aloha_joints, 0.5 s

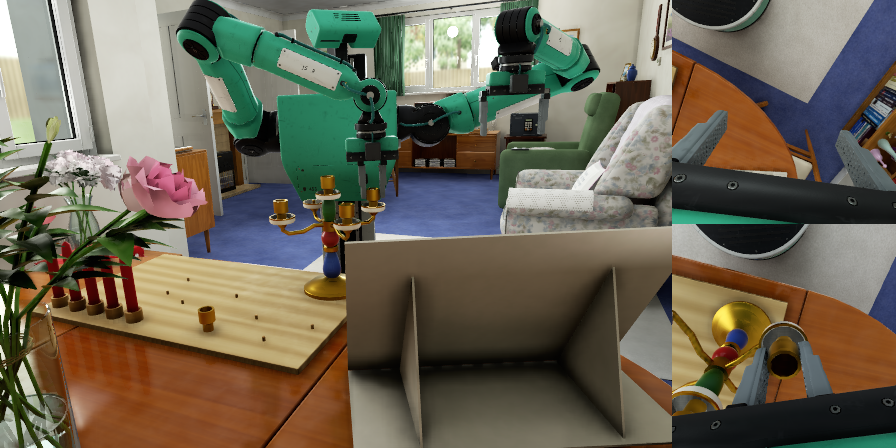R joints 127 2 -109 108 123 -65 86, 400 102 221, 0 1 -100, -10 99 1, 30. L joints 11 109 18 126 122 -101 41, 352 407 344, 0 0 -100, 0 100 0, 110. Torso joints 475. Base. Camera 1427 134 427, -96 -11 -26, -10 99 -5
[0.187, 1.896, 0.306, 2.206, 2.133, -1.755, 0.709, 1.00, 2.212, 0.028, -1.905, 1.881, 2.142, -1.133, 1.508, 0.27, 0.475, 0.000, 0.000, 0.000]

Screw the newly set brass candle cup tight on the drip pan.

[0.187, 1.896, 0.307, 2.207, 2.133, -1.754, 0.709, 1.00, 2.407, -0.060, -2.076, 1.878, 2.375, -0.958, 2.492, 0.36, 0.476, 0.000, 0.000, 0.000]
